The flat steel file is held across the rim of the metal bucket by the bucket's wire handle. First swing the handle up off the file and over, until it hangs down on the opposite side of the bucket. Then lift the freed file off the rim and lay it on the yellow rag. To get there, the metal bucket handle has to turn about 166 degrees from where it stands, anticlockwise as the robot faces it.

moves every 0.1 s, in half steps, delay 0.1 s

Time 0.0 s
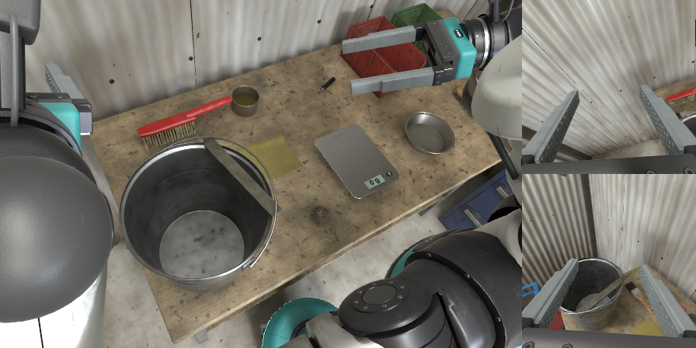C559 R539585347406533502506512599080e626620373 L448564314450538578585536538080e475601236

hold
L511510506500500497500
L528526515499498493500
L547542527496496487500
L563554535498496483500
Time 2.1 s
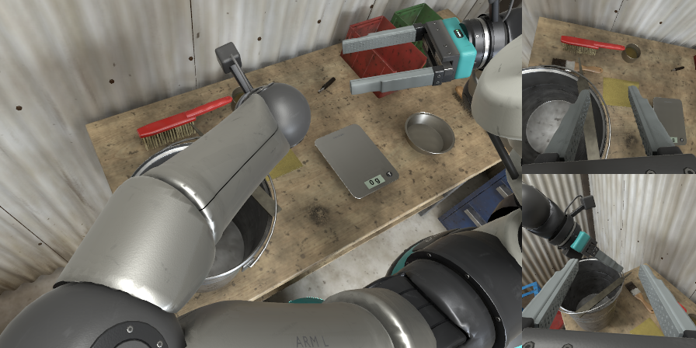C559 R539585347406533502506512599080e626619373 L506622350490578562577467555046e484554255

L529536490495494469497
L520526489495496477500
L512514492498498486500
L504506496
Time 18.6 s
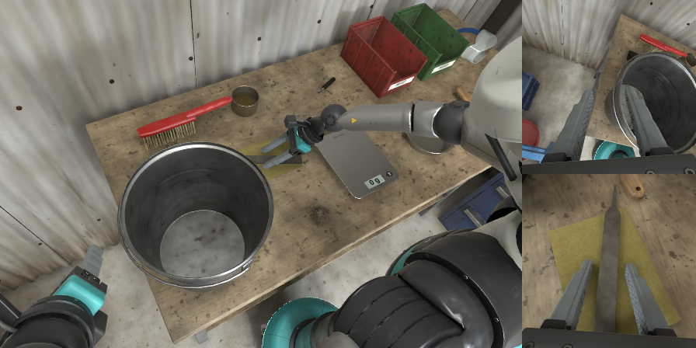C559 R527714393436577497496500600044e617634367 L454623288478577560563464569042e495628217

R523428501500500500505
R532418502
R538420500
R535434500
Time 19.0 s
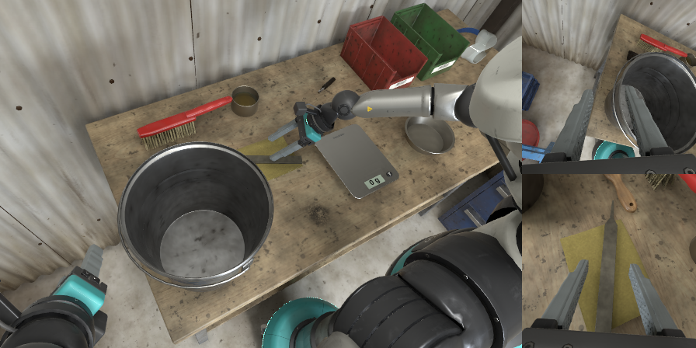C559 R531700393436577498497500600054e627625372 L454623288478577560563464569042e495628217

R527452499
R514472500
R506490500
hold
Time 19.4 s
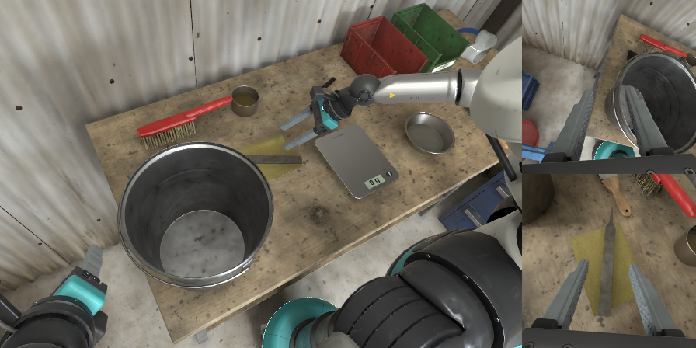C559 R537689393436577498497500600054e635618373 L454623288478577560563464569042e495628217

hold
hold
hold
hold
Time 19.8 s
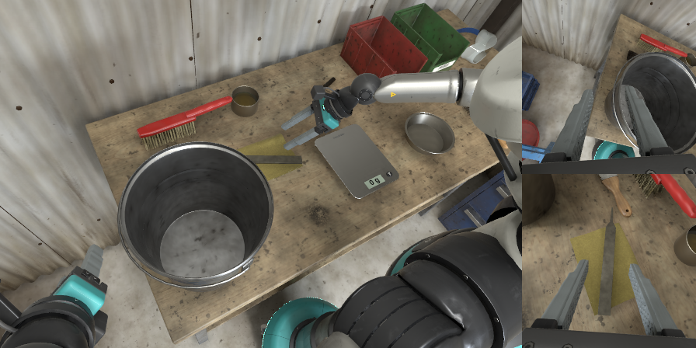C559 R538689393436577498496500600054e635618373 L454623288478577560563464569042e495628217

hold
hold
hold
hold
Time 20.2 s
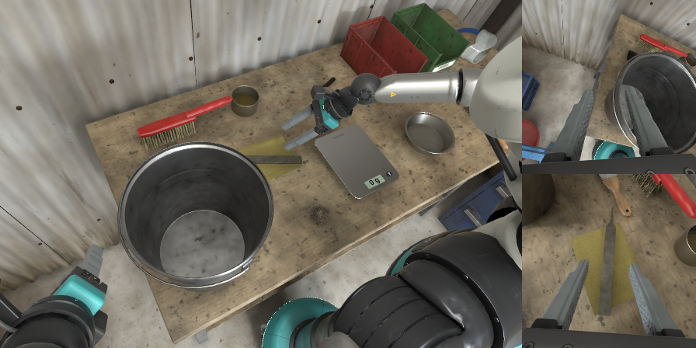C559 R538689393436577498496500600054e635618373 L454623288478577560563464569042e495628217

done
